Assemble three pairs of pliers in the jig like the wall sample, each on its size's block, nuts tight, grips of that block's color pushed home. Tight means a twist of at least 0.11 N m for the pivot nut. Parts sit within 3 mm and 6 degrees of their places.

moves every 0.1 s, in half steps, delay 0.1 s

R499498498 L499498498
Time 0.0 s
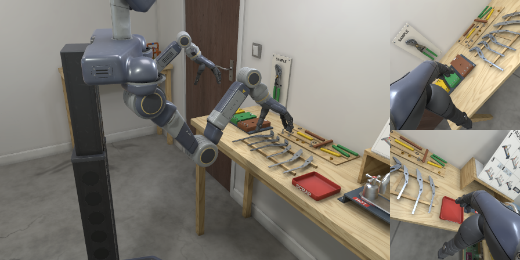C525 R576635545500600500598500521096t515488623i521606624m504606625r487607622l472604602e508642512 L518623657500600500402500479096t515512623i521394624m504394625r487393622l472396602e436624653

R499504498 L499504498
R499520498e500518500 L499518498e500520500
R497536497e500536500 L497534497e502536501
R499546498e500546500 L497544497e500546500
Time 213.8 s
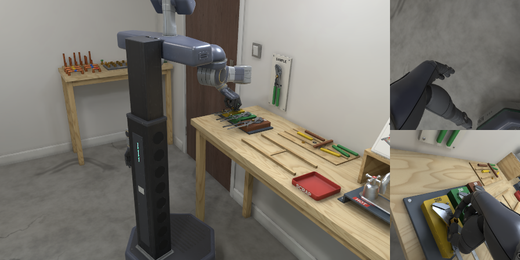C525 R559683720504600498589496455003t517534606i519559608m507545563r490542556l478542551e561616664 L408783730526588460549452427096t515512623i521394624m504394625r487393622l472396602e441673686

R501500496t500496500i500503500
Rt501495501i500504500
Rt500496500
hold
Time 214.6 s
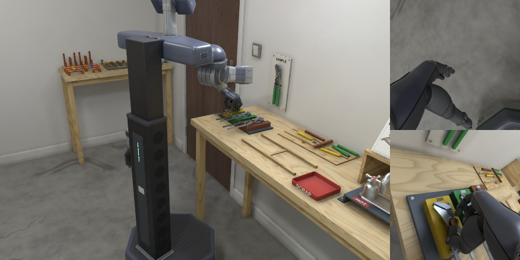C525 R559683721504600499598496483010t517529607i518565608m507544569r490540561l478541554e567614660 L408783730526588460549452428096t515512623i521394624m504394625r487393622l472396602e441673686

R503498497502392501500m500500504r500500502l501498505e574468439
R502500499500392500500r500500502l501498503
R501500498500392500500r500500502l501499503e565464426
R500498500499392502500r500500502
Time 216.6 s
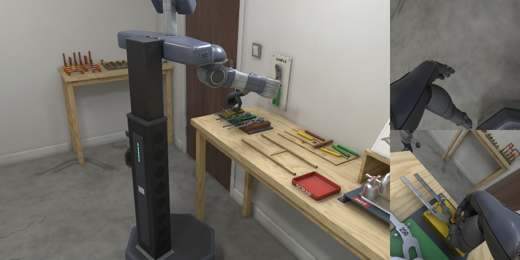C525 R559684722497600502417496555005t518532607i518562608m506543574r490540566l479539559e585622633 L408783730526588460549452427096t515512623i521394624m504394625r487393622l472396602e441673686

R495496497500444500500t500502500i500501500
R499496498i499502500
Rt500499499i500497499r500500499
Rt501502497i501493497m501500497r500500497l500500498
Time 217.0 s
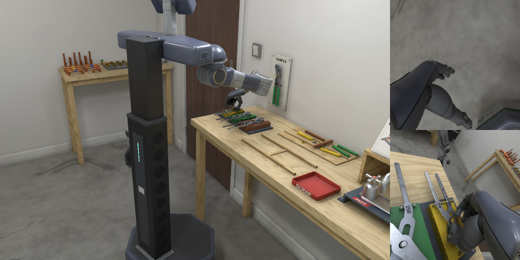C525 R559683722496600501406496533004t517534607i518562608m506543574r490540566l479539559e581622641 L408783730526588460549452427096t515512623i521394624m504394625r487393622l472396602e441673686

Rt501505496i502490496l501500497
Rm500500497r500500497
Rt500506498m500500497r500500497l501501497
Rm500500497r500500497
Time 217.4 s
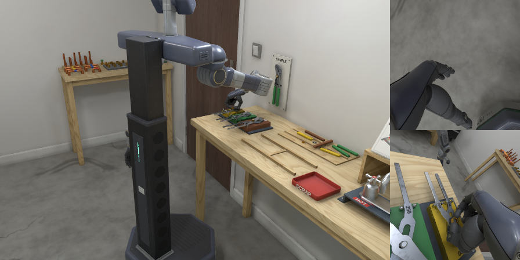C525 R558683722496600501406496533003t518534605i519559607m506543570r490540562l479539556e581622641 L408783730526588460549452428096t515512623i521394624m504394625r487393622l472396602e441673686

Rm500500497r500500497l500500498
R503500497500532500500m500500497r500500497l500500498
R503502497501576498500e540502426
R503500495502590499500m500500497r500501497l500501498e546480421
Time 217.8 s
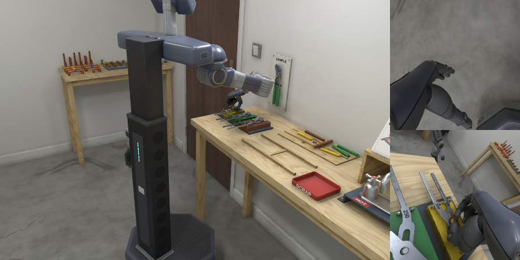C525 R559683722498600501418497557002t518534606i519559607m506544567r490540559l479540554e585622633 L408783730526588460549452427096t515512623i521394624m504394625r487393622l472396602e441673686

R503498497502580501500e538444450
R501500496501570502500e528418479
R501500496500562500500t501506497i501492496m500501498r499501499l500501499
R501500496500548500500e505424514
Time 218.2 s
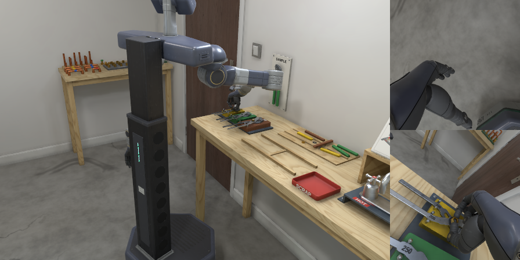C525 R559683722499600503459497591002t518534606i519559608m506544564r490541557l479541552e592607627 L408783730526588460549452428096t515512623i521394624m504394625r487393622l472396602e441673686

R501500496500538500500
R501500496500534500500m500501499r500502499l500501499e487426534
R501500496500534500500
R499500496499534502500e482450530
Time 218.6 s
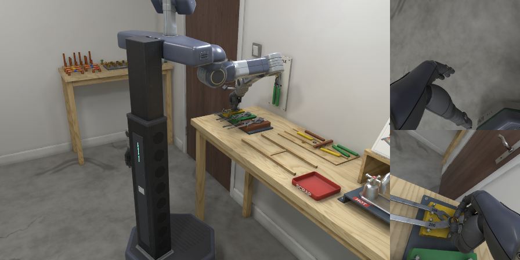C525 R559683722500600504484496599003t518534606i519559607m506545563r490543556l478542551e589591633 L408783730526588460549452427096t515512623i521394624m504394625r487393622l472396602e441673685

R499500496499538502500
R499502496500554500500
R501502496500570500500e506568500
R501500496502582501500
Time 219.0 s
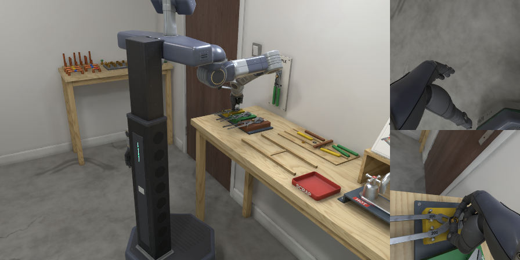C525 R559683721501600503523497597003t518534606i519559607m506545563r490543556l478542551e589597634 L408783730526588460549452427096t515512623i521394624m504394625r487393622l472396602e441673686

R501500496500596500500e476552545
R501500496500606500500e456540571
R499500496501610498500
R499500496501612498500e433540582
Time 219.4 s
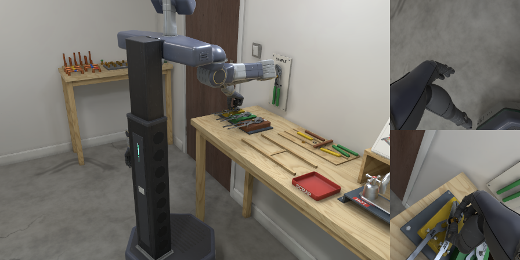C525 R559683721503600503583496556003t518534606i519559608m506545563r490543556l478542551e582607646 L408783730526588460549452427096t515512623i521394624m504394625r487393622l472396602e441673686

R499502496498612499500
R499502498498610501500e421534570
R499502496499610502500
R499502496500598500500t501504498i501495497
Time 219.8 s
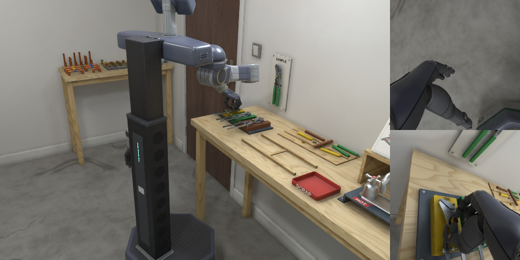C525 R559683721504600500595496468003t518534606i519559608m506545563r490543556l478542551e566614661 L408783730526588460549452427096t515512623i521394624m504394625r487393622l472396602e441673686

R499502496498558499500t500501500i500499500
Rt500499500i500501500
Rt500497500i499503500
Rt500496500i499504500
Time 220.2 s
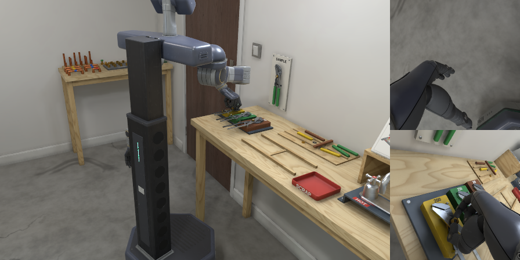C525 R559683720504600498588495454005t517532606i519560608m506545563r490543556l478542551e560616664 L408783730526588460549452427096t515512623i521394624m504394625r487393622l472396602e441673685

Ri500503500
Rt500498500
hold
R499498498499486502500
